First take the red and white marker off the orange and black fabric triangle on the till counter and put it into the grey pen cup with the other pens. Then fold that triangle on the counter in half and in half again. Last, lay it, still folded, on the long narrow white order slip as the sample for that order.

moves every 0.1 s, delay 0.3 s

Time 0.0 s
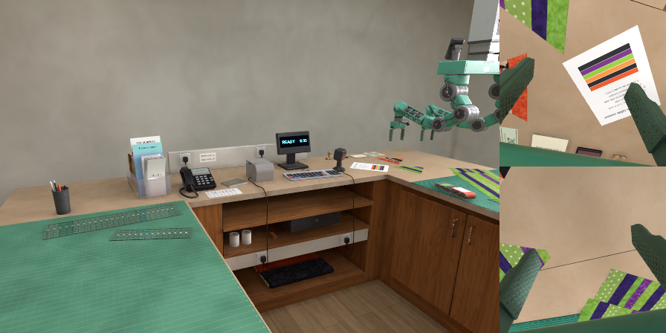C515 R870624926500600500593500538104e922581849 L786615881500600500407500462104e821572795

hold
B503499500
B511495500
B521491500
B532486500
B541482500
B549478501
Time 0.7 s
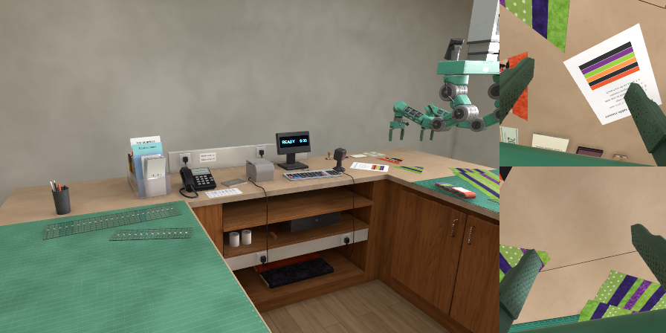C515 R871624930500600500593500538104e922581853 L786615885500600500407500462104e821572800

B555476501
B559475501
B562473500
B562473500
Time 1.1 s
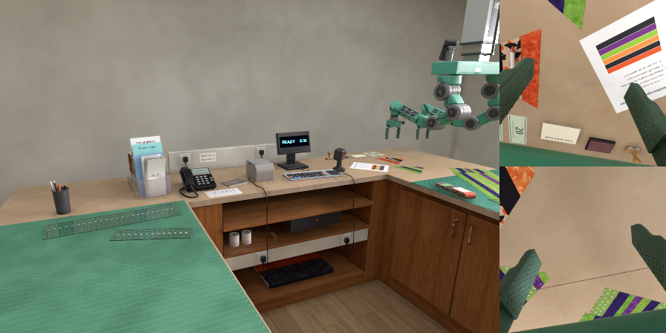C515 R871624952500600500592500538104e922581875 L787615907500600500407500462104e822572821

B559474500
B555476501
B550478501
B543481500
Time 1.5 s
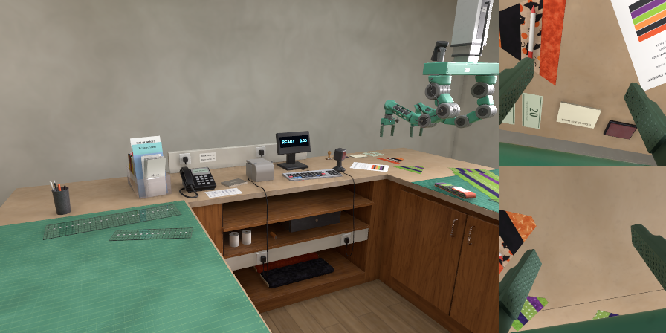C515 R871624981500600500592500538104e923581904 L787615935500600500407500462104e822572850

B533485500
B523490500
B513495500
hold
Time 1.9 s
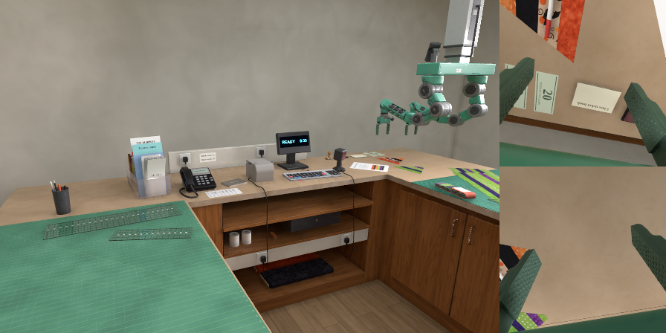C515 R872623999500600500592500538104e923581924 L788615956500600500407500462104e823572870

hold
hold
hold
hold
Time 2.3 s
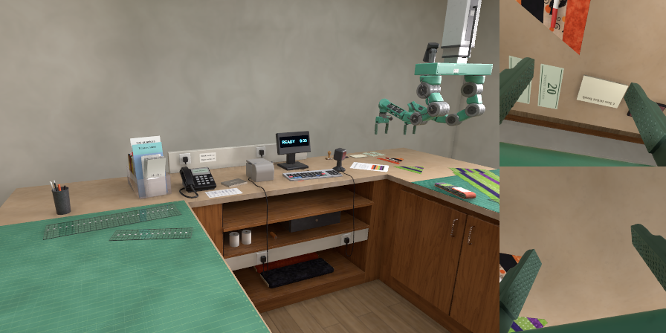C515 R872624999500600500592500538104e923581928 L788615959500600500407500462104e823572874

hold
R500502500 L500502500
R500508500e500508500 L500508500e500508500
R500517500e500516500 L500517500e500516500
R500524499e500522500 L500524500e500522500
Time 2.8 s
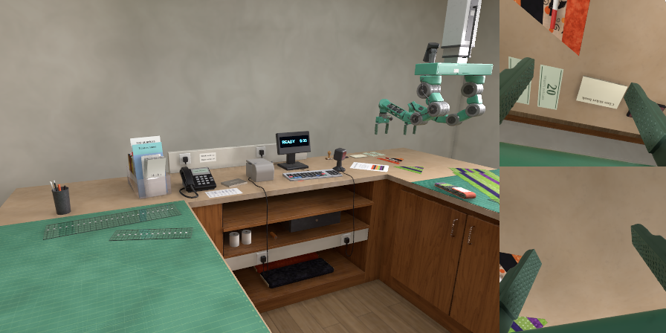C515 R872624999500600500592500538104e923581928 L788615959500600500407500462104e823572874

R500526500e500524499 L500526500e500524499
R500525500e500524500 L500525500e500524500
R500521500e500522500 L500521500e500522500
R500512500e500517501 L500512500e500517501
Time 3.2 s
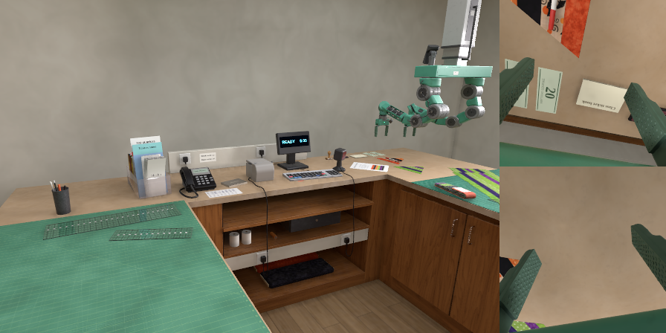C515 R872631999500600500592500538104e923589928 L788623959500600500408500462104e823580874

L500504500
hold
hold
hold
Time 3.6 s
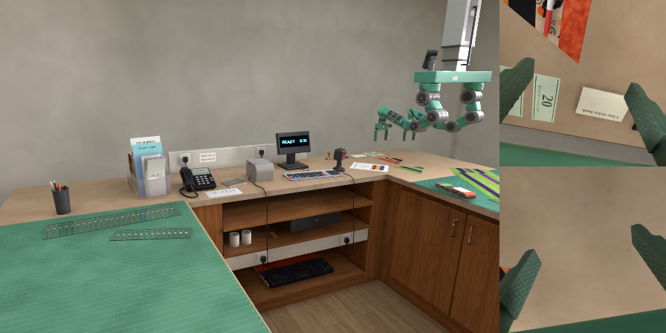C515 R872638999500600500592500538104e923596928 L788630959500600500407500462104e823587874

R500501500
L500500501500503500494
L502501503501516500500
L504503506501530500488e499502502
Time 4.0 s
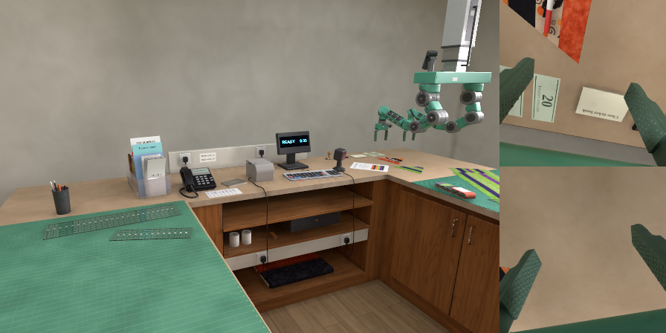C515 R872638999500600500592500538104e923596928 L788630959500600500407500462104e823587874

L505504507501538499500e499502503
L504503508501540499483e499499504
L504503507502540499500e499498503
L505503507502540500492e499501504
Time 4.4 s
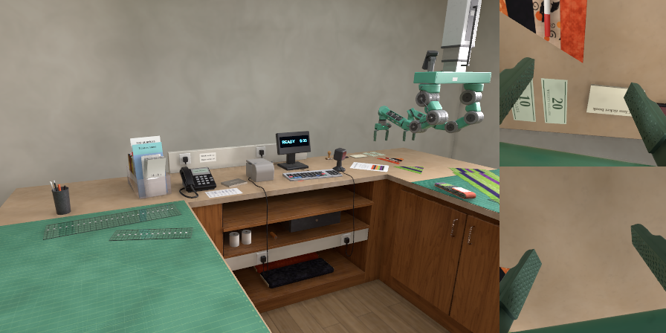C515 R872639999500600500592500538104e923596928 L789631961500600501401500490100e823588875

L505504507501540500500
L505503508501540500492
L505503509502541499500
L505504508502541499493e498500506
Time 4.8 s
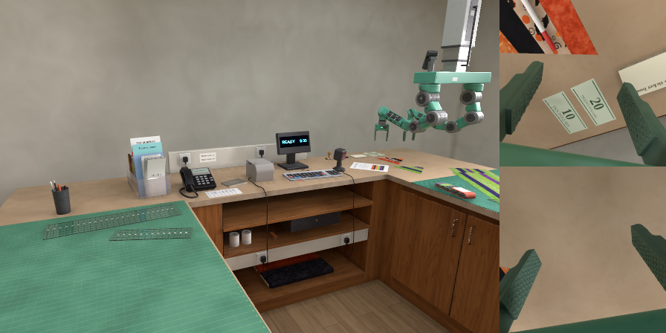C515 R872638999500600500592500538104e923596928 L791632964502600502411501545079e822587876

L506504508501540498500e498500508
L507504508500539498494
L506503508499539497500
L506504508499539495495
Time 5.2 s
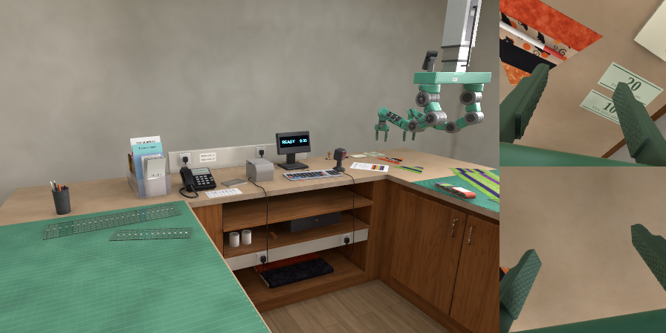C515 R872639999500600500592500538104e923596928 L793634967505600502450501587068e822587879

L507504508498539495500e495495517
L507505508498540495495e495494518
L507505508498540495500e496493519
Re500499500 L506504508498540495495e496488519
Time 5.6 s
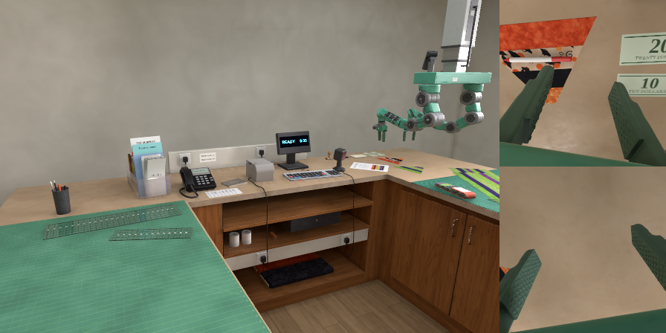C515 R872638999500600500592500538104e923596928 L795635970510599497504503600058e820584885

L506505508498540495500
L507504508498540495495
L506505509498540495500
L505504508499537495500
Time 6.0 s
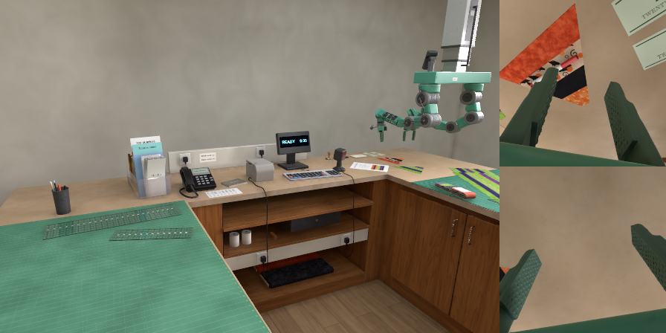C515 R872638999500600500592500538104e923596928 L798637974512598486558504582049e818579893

L503503505499524497500
L501501502500509499500
L500500500
hold
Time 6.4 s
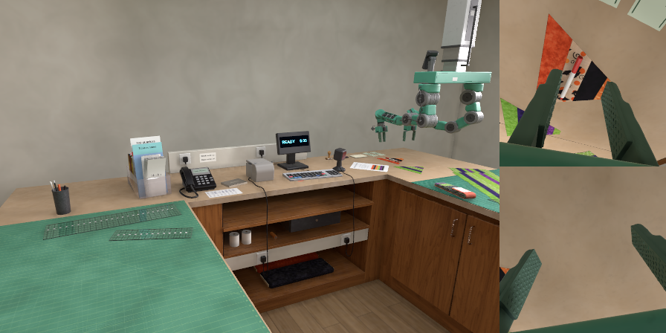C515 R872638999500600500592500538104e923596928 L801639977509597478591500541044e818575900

hold
hold
L504512491494500497496
L508523482487500495492e497503511
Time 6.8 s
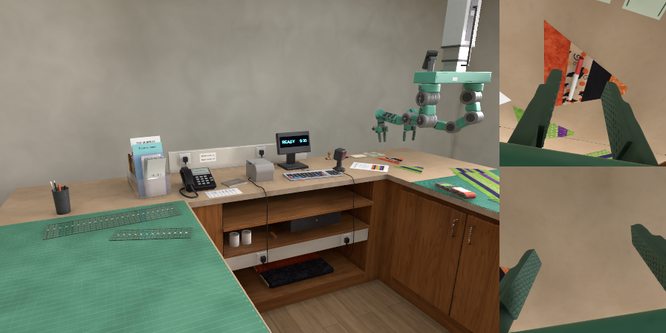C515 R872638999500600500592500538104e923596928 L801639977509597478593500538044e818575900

L510529477484500493500e496505515
Re500500500 L510527479484500493488e496508515
Re500498500 L509527478484500493500e495510516
L510527479484500494493
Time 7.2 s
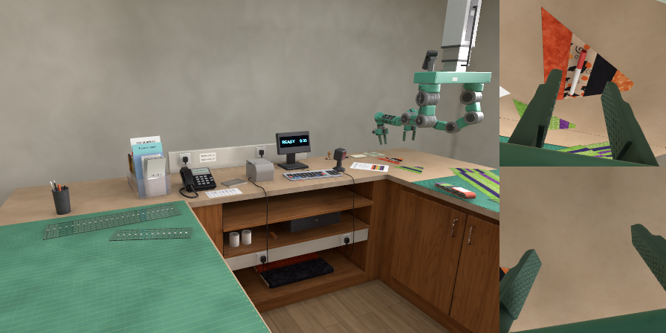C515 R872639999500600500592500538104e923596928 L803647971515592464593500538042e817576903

L509527479485500494500
L509527481486500494500
L506529485491500496500
L504529490
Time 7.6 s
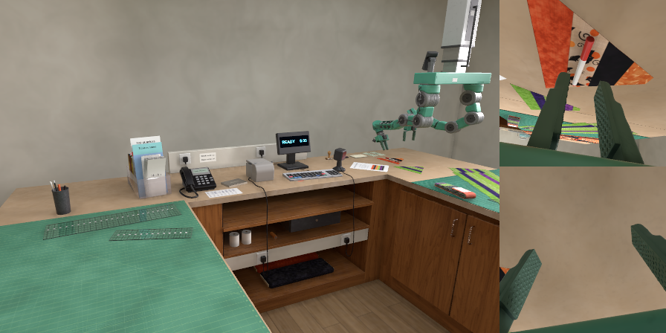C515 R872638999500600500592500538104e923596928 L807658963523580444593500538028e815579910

L502525494
L501519497
L500510501
hold
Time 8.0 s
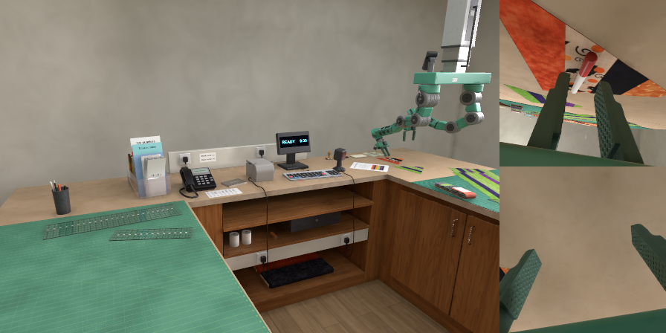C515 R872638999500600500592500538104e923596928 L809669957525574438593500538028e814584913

hold
L500501499
hold
L500500500500500500490
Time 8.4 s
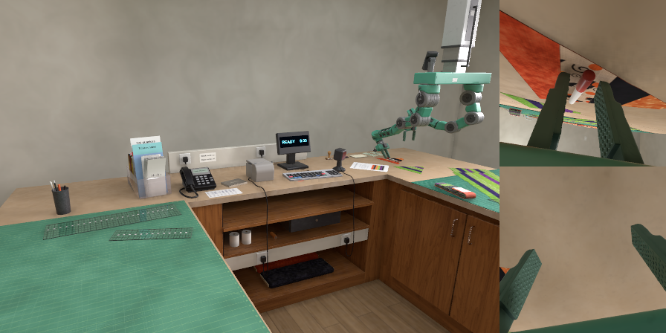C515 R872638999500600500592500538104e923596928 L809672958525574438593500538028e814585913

L500501499500500500490
L500501499500500500490
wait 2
L500500500500500500490
L500500501500500500482
hold
